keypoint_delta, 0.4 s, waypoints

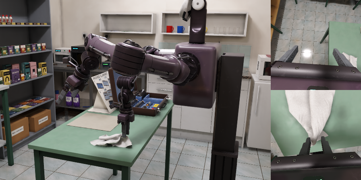R -42 582 1413, 0 100 0, 39 0 92, 30. L -291 318 1165, -53 83 19, 33 -1 94, 104. Base. Camera 650, 0 23 97, 100 -2 0

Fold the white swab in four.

R487447524464500466534500533 L503524549484503483543518480 B500500500
